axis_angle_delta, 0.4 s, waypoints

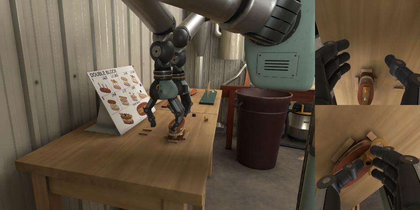R 417 -28 89, -2 -9 -100, -44 -89 9, 14, tips 0 -15 144, 23 13 146, 0 16 147, -23 13 146. L 352 210 120, -3 -1 -100, 97 23 -3, 59, tips 0 39 145, 23 -38 146, 0 -38 146, -23 -37 146. Base. Camera -8 820 361, 52 -82 -24, -85 -53 0

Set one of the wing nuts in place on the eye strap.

right position: 0.1 0.0 -0.3; rotation: 0.67 -0.63 0.39 0.1; gripper: 0.0; thumb: 0.0 0.2 0.0; index: 0.0 0.1 0.0; middle: 0.0 -0.5 -0.1; ring: 0.0 0.0 0.0
left position: 0.0 0.0 0.0; gripper: 5.9; thumb: 0.0 0.0 0.0; index: 0.0 0.0 0.0; middle: 0.0 0.0 0.0; ring: 0.0 -0.1 0.0
base: 0.0 0.0 0.0
